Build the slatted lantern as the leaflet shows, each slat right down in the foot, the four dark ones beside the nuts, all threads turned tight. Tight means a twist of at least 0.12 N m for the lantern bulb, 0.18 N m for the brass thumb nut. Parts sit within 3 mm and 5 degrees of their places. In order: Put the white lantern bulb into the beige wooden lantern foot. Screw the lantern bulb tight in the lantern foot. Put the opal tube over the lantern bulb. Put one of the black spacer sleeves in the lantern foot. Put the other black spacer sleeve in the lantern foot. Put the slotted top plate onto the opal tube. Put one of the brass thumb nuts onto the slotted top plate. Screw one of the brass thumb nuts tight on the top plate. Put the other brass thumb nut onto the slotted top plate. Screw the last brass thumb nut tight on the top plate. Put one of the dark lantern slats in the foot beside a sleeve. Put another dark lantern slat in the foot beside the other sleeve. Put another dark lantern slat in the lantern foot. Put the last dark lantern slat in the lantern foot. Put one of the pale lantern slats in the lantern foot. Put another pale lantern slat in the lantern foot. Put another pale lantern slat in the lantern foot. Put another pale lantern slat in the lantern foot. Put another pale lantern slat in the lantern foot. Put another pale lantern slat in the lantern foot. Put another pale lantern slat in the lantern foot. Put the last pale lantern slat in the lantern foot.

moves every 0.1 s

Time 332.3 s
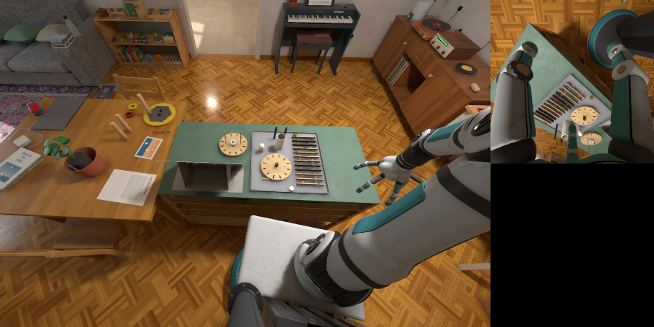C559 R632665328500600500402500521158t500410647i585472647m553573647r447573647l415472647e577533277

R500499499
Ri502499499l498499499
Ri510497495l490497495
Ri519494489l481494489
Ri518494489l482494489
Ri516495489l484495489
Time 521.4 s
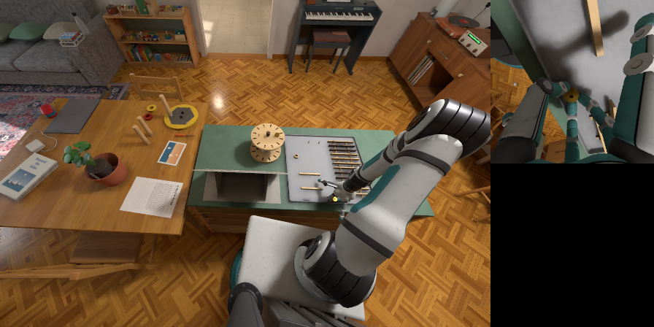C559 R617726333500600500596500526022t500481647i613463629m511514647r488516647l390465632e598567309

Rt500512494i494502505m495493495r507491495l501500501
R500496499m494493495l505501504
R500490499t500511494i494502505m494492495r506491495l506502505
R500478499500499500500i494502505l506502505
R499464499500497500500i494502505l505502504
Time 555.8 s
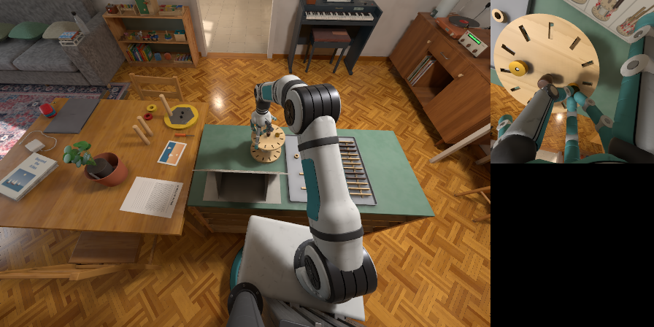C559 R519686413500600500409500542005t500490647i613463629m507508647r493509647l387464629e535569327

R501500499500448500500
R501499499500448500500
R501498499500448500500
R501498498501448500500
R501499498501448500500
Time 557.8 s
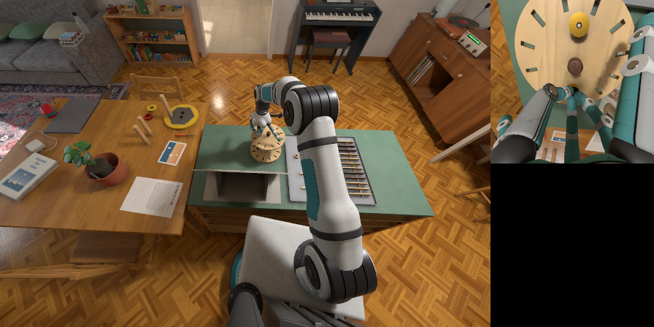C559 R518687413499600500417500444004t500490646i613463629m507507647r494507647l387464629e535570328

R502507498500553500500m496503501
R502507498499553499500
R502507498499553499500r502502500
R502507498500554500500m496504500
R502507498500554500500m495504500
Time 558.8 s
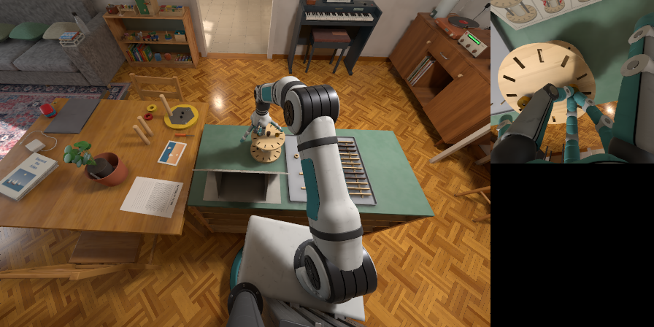C559 R518687413500600501479499598004t500490646i613463629m507508646r494508646l387464629e535570328

R502507499499554500500
R502507498500553500500
R501507498500553500500t500499501
R501508498500553500500
R502508498500554500500
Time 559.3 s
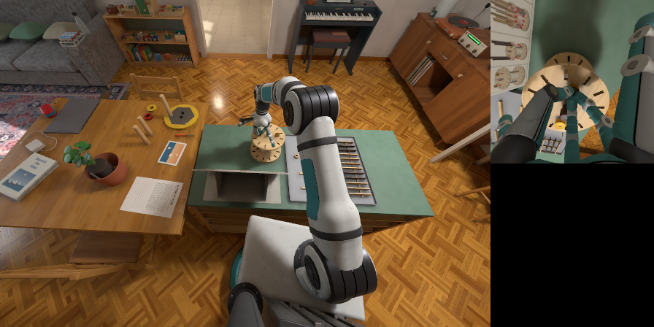C559 R518687413500600500569500572004t500490646i613463629m507508646r494508646l387464629e535570328

R502509498500554500500
R502509498500553500500
R502510498500553500500t500498502
R502510498499553500500
R502511498499553500500
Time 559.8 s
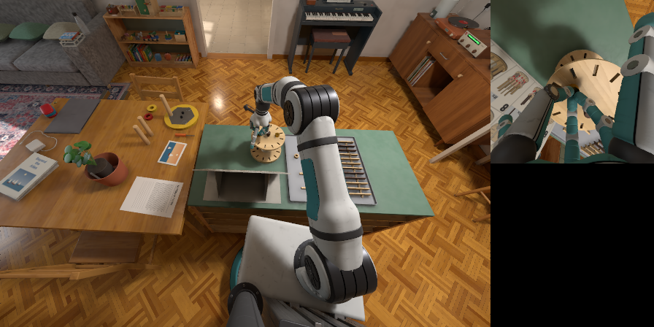C559 R518687413499600500599501483004t500491647i613463629m507508646r494508646l387464629e535570328

R502511498499554499500
R503512497499554499500
R503512497499553500500t500496501m499500500
R503512497499543500500
R503512497499523499500t500496502
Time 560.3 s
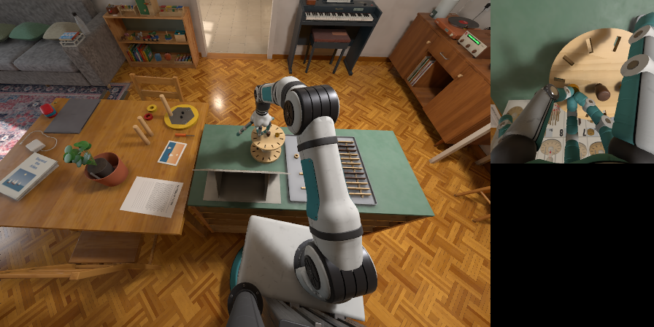C559 R518687413499600501546501411004t500490646i613463629m507508646r494508646l387464629e535570329

hold
Rm499501501
Rr501500501
R502509498499491500500
R502502498499471500500t500496502m498501501
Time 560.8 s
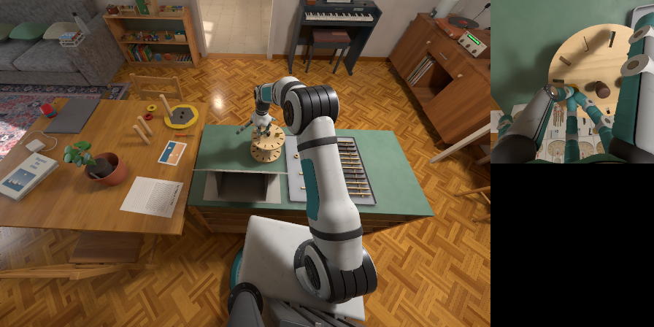C559 R518687413500600501546501411004t500490647i613463629m506507646r494507646l387464629e535570328

R502496499499455499500m499501501r501501501
R502496499500449500500m499501500
R501497499501449500500
R501498498501449500500t500502499r501500499
R500499498500448500500
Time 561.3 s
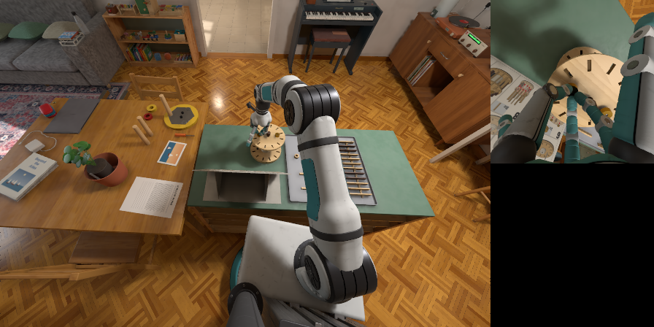C559 R518686413500600500598500482007t500487648i613463629m507509647r493508648l387464629e535569327

R501503498499448500500t500503498
R501508498500448500500
R501510498500461500500
R501510497500500500500r502501500
R501511497499535500500
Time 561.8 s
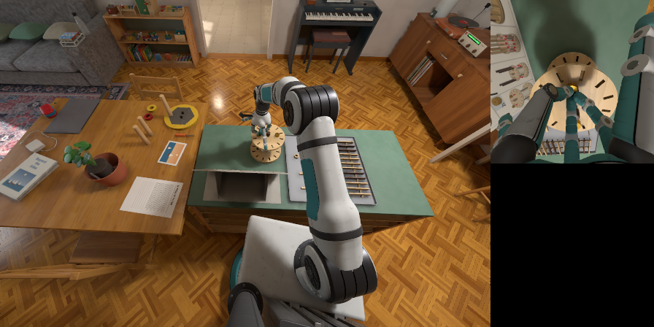C559 R518687413500600501589499545004t500490646i613463629m507508646r493507646l387464629e535570328

R500511497499550501500t500500501r502501501
R500511497499553501500r503501501
R500511497499554500500
R500512498499554500500r503502501
R501512498500553500500
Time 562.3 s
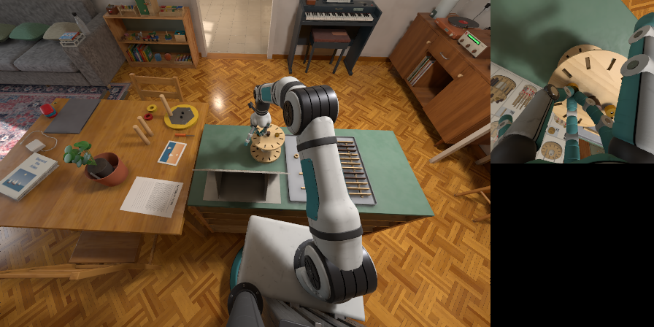C559 R518687413500600500588500453004t500491646i613463629m507507646r494508647l387464629e535571329

R501512498500553500500m498501501
R501512499500550500500t500498501m497502501
R501512499500532500500
hold
hold
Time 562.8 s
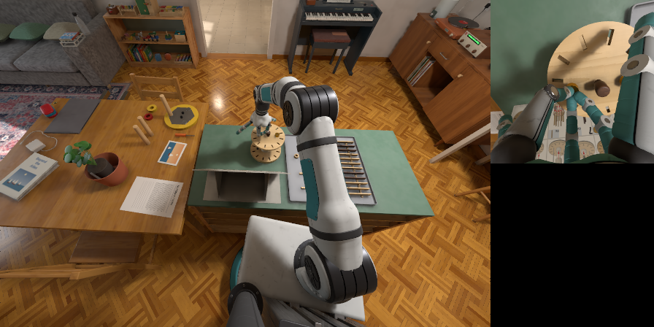C558 R518687413500600500541500409003t500491646i613463629m507507647r494507647l387464629e535571329

Rm497503501
R502511499500497501500t500498501m496503500r503503500
R502505500500479501500
R501498501500460500500
R501495500500451500500t500497501
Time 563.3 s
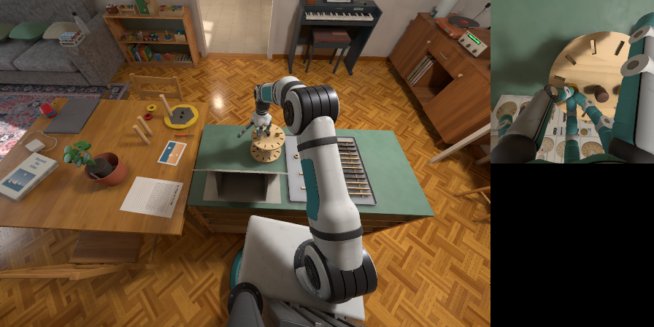C559 R518687413500600500567500426005t500490647i613463629m506509647r493509647l387464629e535570328

R501496499501449500500m499500500r503501500
R501497498501448500500t500501499m500498499r501499499
R501499498500448500500r501498499
R501501498500448500500
R501506498500448500500
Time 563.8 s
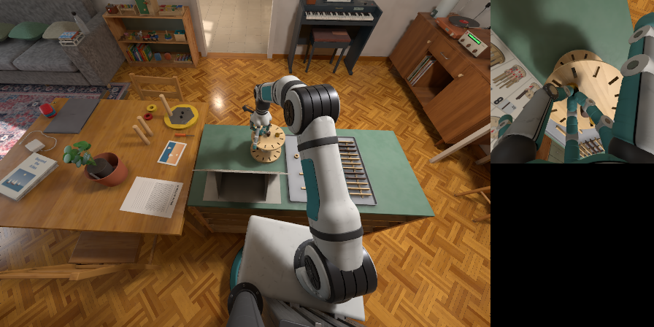C559 R518686412500600500599500513006t500490646i613463629m507508647r493509647l387464629e535570327

R501509498500451500500
R501510497499484500500
R501510497499524501500m499500500
R501511497499547501500
R500511497499553500500t500500501r502501501
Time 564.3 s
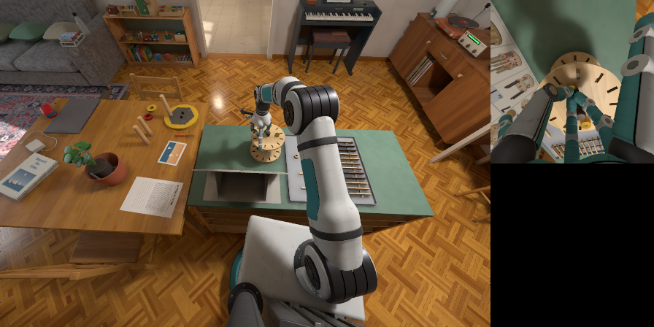C559 R518687413500600501598500518004t500490646i613463629m507507646r493507646l387464629e535570328

R500511497499553500500m498501501
R500511498500553500500r502502501
R501512498500553500500
R501512498499553501500
R501512498499553501500m498501500r503502500
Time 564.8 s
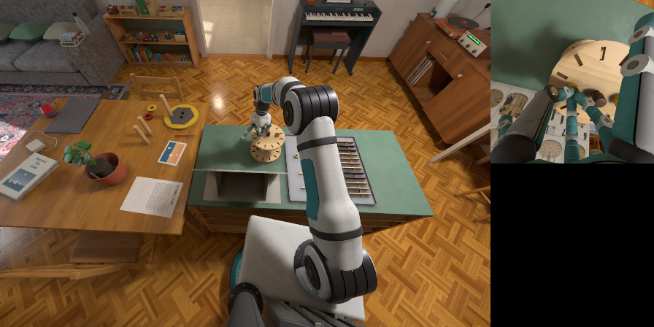C559 R518687413500600500570500429004t500491647i613463629m507507647r493507647l387464629e535571329

R501512498500540500500m497502500
R501512498500519500500t500498500
Rt500498501
hold
hold
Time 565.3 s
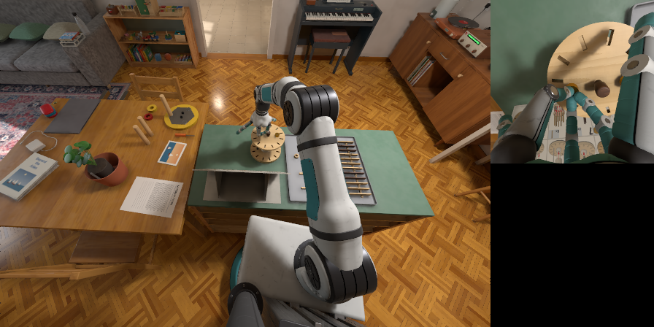C559 R518687413500600500541500409004t500491646i613463629m507508646r493508646l387464629e535570329

R501507499500487500500t500498501r504503501
R501500500500467500500
R501495500500453500500m497502501
R501495500500449500500m498500500r504502500
R501497498500448500500t500501500m499499499r501499499
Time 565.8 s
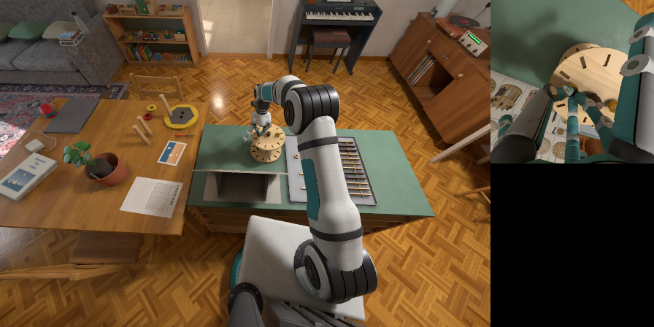C559 R518686413500600500591500458007t500489647i613463629m507510648r494510648l387464629e535570327

R501499498500448500500
R501500499500448500500
R501504498500448500500m499499499r501499499
R501508498500448501500
R501509497500468501500
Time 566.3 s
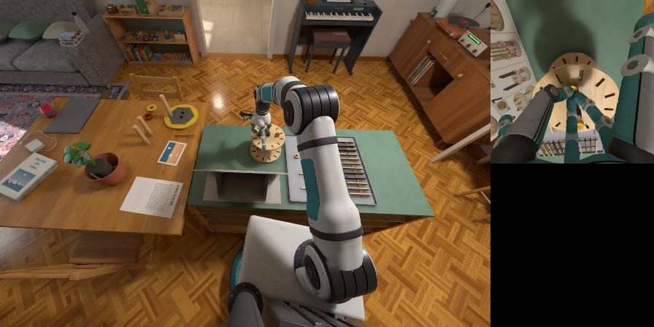C559 R518687413500600500587500549005t500491647i613463629m507508647r493508647l387464629e535570328

R501510497500509500500t500499500
R501511497499540500500
R501511497499551500500t500499500
R501511497499553500500m498500500r502500500
R500511497499554500500
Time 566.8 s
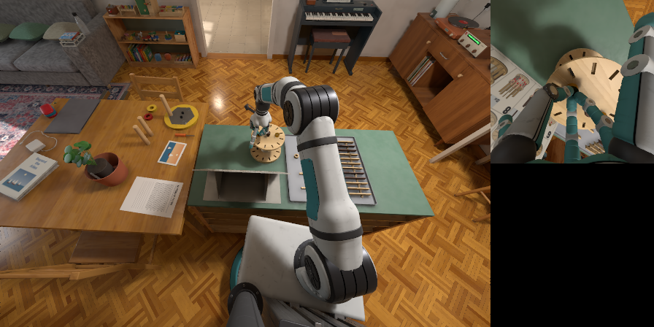C559 R518687413500600500597500477005t500490646i613463629m507508646r493508646l387464629e535571329

R501511498499554500500
R501511498500553500500
R501512498500553500500r502501501
R500512498500547501500m497501501r502501501
R500511498500527501500
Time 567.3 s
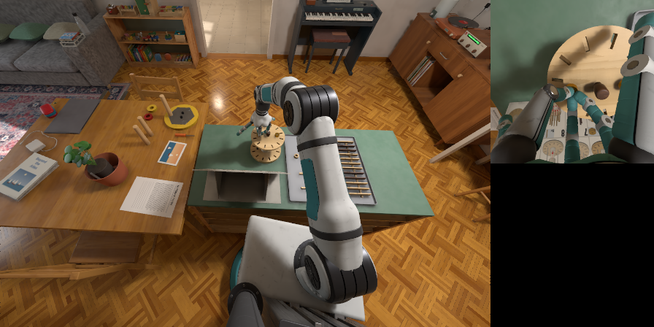C559 R518687413500600501544501410003t500491646i613463629m508506646r495507646l387464629e535571329

Rt500498501m496503501
R500512498499502500500m495504501
Rt500498501r500502501
Rm495505501
R500509498500495500500m494506501
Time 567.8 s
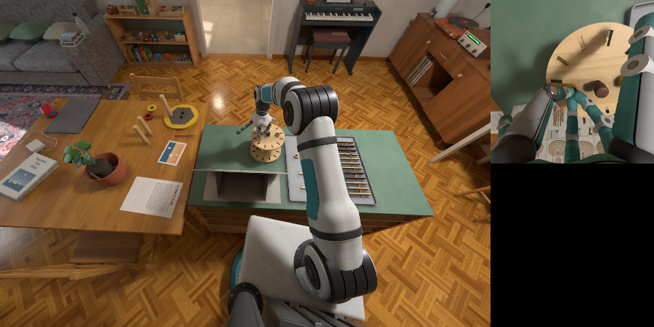C559 R518687413500600500542500409003t500491646i613463629m507506646r495507646l387464629e535571329

R499503499500475500500t500498502
R499496500500457500500
R500495499500450501500m496505501r500501501
R501496498500449501500m499500499r501499499
R501498498500448500500t500501499m500498499
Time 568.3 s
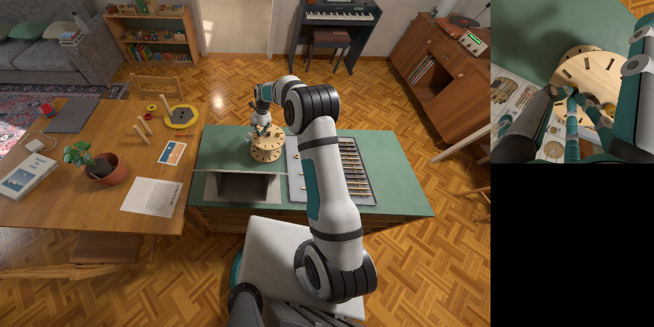C559 R518686412500600500595500469007t500489648i613463629m506510647r492509648l387464629e535570327

R501499498500448500500
R501502499500448500500m500499499
R501506498500449500500
R501510497500456500500
R501510497500491501500
